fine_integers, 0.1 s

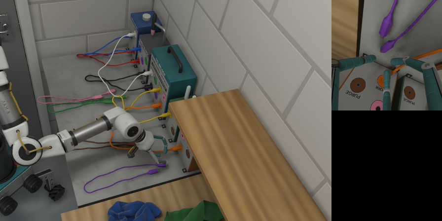R 368 -769 64, 44 -35 -82, 63 78 0, 32, tips 0 -33 199, 14 8 199, -15 9 199. Base. Camera -438 -1157 1372, 59 30 -75, 58 -81 13
36827,-76892,6388,8531,24161,-2632,3214,0,-3321,19915,1433,805,19937,-1529,902,19945,0,0,0

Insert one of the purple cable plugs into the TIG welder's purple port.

36825,-76890,6384,8531,24164,-2633,3596,0,-3350,19917,1563,864,19921,-1929,1102,19945,-3,-7,-1
